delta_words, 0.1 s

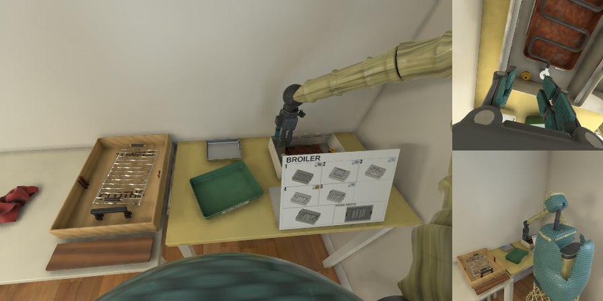R 263 640 669, 0 100 -1, 10 -1 -100, 51. Base. Head -4 47. Camera 764, 0 73 68, 100 0 0

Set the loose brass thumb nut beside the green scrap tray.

R right 1 down 5 ccw 1 close 19 E500501
